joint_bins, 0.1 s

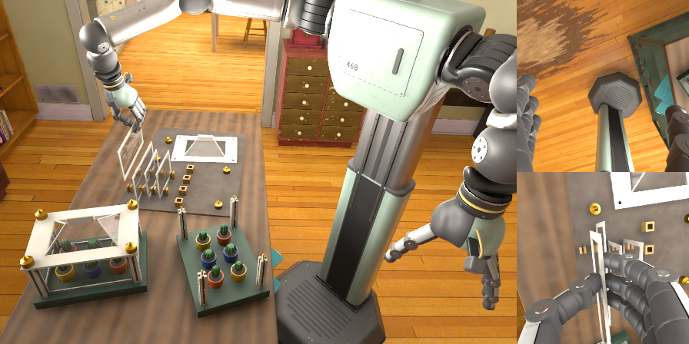R joints 100 47 -131 50 -83 27 -47, 518 -554 224, -25 0 -97, -70 69 18, 0, tips 0 -9 144, 23 7 146, 0 7 146, -23 6 146. L joints 145 60 -140 116 -80 22 -110, 447 381 378, -1 0 -100, 40 -92 0, 126, tips 0 76 145, 23 -74 147, 0 -74 147, -23 -74 147. Torso joints 925. Base. Camera 931 440 847, -56 -56 -61, -74 67 6

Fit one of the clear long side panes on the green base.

138 127 125 144 128 129 137 0 128 128 128 128 128 128 128 128 128 128 128 128 128 128 128 128 128 128 128 255 128 128 128 128 128 128 128 128 128 128 128 128 128 128 128 128
